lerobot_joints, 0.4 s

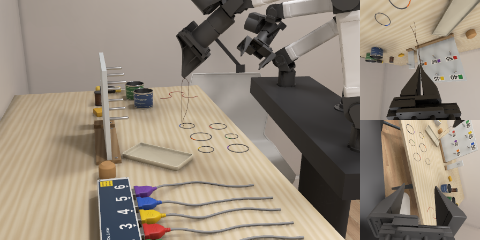R joints -36 -54 155 63 41 63, 216 -222 171, 59 51 -63, 79 -20 58, 75. L joints 32 12 96 26 102 10, 474 76 199, 70 -20 -69, 28 96 1, 1. Camera 583 1233 476, -7 -94 -33, -100 8 0
{"right_j1.pos": -35.5, "right_j2.pos": -54.4, "right_j3.pos": 155.3, "right_j4.pos": 62.9, "right_j5.pos": 40.7, "right_j6.pos": 63.2, "right_grip.pos": 100, "left_j1.pos": 31.7, "left_j2.pos": 12.3, "left_j3.pos": 95.6, "left_j4.pos": 26.5, "left_j5.pos": 101.6, "left_j6.pos": 10.1, "left_grip.pos": 2}

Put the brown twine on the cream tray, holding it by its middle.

{"right_j1.pos": -35.5, "right_j2.pos": -54.4, "right_j3.pos": 155.3, "right_j4.pos": 62.9, "right_j5.pos": 40.7, "right_j6.pos": 63.2, "right_grip.pos": 100, "left_j1.pos": 20.6, "left_j2.pos": 6.1, "left_j3.pos": 103.0, "left_j4.pos": 25.1, "left_j5.pos": 101.9, "left_j6.pos": 10.7, "left_grip.pos": 1}
